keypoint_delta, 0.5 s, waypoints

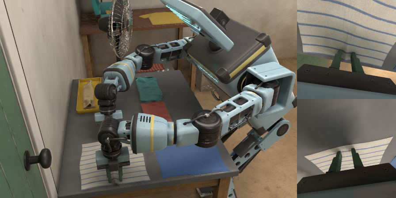R -171 778 926, 6 94 -33, 99 -1 17, 29. L -134 780 719, 0 100 -1, 98 0 17, 27. Base. Camera 1554, -1 53 85, 100 2 0

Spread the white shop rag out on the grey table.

R501504499506500501494500499 L500504500496500499505500501 B500500500
